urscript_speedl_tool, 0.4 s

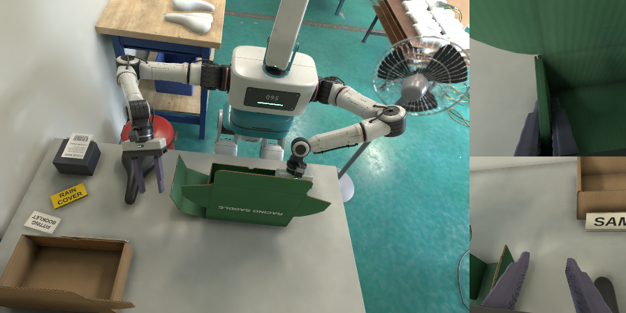R -169 852 447, 17 75 -64, -96 26 4, 55. L 312 951 428, -3 79 -61, -100 0 5, 10. Base. Camera 1781, 10 81 57, 99 -12 0

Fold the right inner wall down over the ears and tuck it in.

speedl(in_tool([-0.056, -0.044, 0.045, 0.36, 0.00, 0.32]), a=5) # right
rq_move(106) # right
speedl(in_tool([0.000, 0.000, 0.000, 0.00, 0.00, 0.00]), a=5) # left
rq_move(238) # left
set_base([0.000, 0.000, 0.000])
